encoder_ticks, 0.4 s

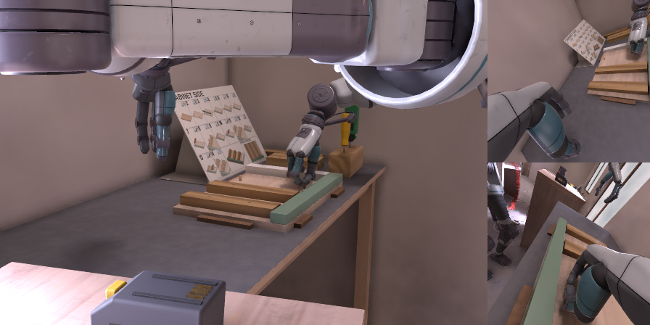R joints 112 64 -113 108 120 -47 -69, 579 -253 878, 0 0 -100, -5 100 0, 0, tips 24 45 133, 28 67 134, 9 55 80. L joints 113 83 -92 138 68 -58 37, 530 278 1064, 0 0 -100, -91 40 0, 60, tips 21 -18 154, 29 -98 155, 6 -98 154. Torso joints 485. Base. Camera -310 905 1259, 68 -70 -21, -72 -70 0
3319,2780,758,3272,3412,1511,1260,0,24,45,133,28,67,134,9,55,80,3334,2997,1007,3617,2826,1385,2466,60,21,-18,154,29,-98,155,6,-98,154,485,0,0,2048

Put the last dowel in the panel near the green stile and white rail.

3311,2776,758,3267,3409,1517,1257,0,25,50,131,29,62,131,9,55,79,3336,2996,1008,3615,2828,1384,2466,59,22,-18,154,29,-98,155,6,-98,154,484,0,0,2048
